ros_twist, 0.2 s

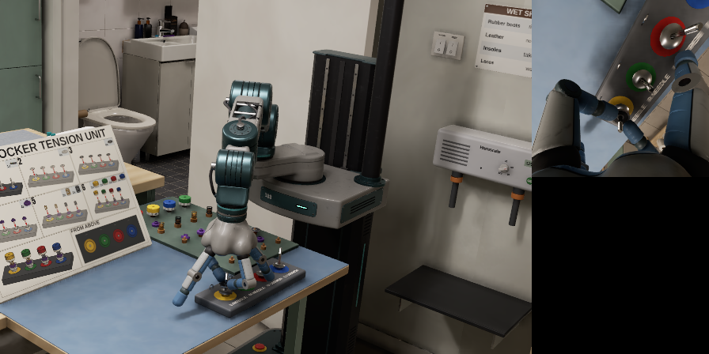R 661 233 33, 0 0 -100, 27 96 0, 17, tips 0 -18 128, 113 0 147, 0 18 128, -113 0 147. Base. Camera 1753 1059 722, -78 -54 -31, -59 80 9

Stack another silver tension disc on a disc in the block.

twist: {linear: {x: 0.001, y: 0.000, z: -0.030}, angular: {x: 0.00, y: 0.00, z: 0.00}}
gripper: {position: 0.014}
thumb: {thumb_x: 0.000, thumb_y: 0.000, thumb_z: 0.000}
index: {index_x: 0.011, index_y: 0.000, index_z: -0.009}
middle: {middle_x: 0.000, middle_y: 0.000, middle_z: 0.000}
ring: {ring_x: -0.014, ring_y: 0.000, ring_z: -0.011}
cmd_vel: {linear: {x: 0.000, y: 0.000}, angular: {z: 0.00}}
